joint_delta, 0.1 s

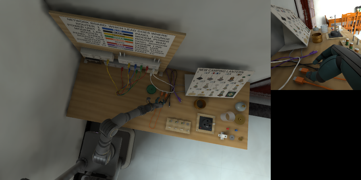R joints 5 43 -32 104 43 -19 57, 533 -353 86, 77 -20 -60, -25 -97 0, 14, tips 13 21 105, 13 58 106, 6 37 62. Torso joints 504. Base. Camera 323 -166 1356, 19 2 -98, 18 -98 1

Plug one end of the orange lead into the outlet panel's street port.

R525590521408514506510501t500500500i500500500m500500500 B500500500
